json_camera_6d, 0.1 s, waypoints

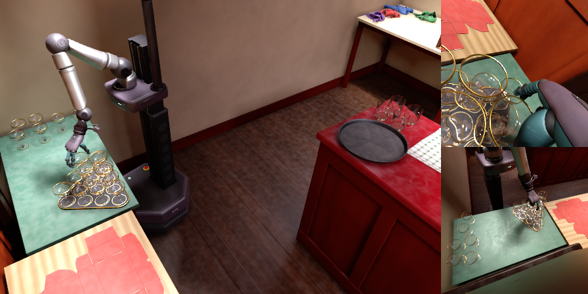R -731 61 1838, 0 75 66, -50 57 -65, 96, tips 15 -12 123, 24 105 124, 6 106 126, -10 41 63, -22 39 58. Base. Camera 1483, 0 -75 -66
{"arm": {"position": [-0.731, 0.061, 1.838], "rotation": [0.867, 0.325, -0.377, -0.498, 0.573, -0.651], "gripper": 0.096, "thumb": [0.015, -0.012, 0.123], "index": [0.024, 0.105, 0.124], "middle": [0.006, 0.106, 0.126], "ring": [-0.010, 0.041, 0.063], "little": [-0.022, 0.039, 0.058]}, "base": [0.000, 0.000, 0.000]}

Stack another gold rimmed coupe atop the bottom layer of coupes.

{"arm": {"position": [-0.748, 0.016, 1.831], "rotation": [0.810, 0.384, -0.443, -0.587, 0.536, -0.607], "gripper": 0.096, "thumb": [0.016, -0.012, 0.123], "index": [0.024, 0.106, 0.125], "middle": [0.006, 0.107, 0.126], "ring": [-0.010, 0.041, 0.065], "little": [-0.021, 0.040, 0.060]}, "base": [0.000, 0.000, 0.000]}
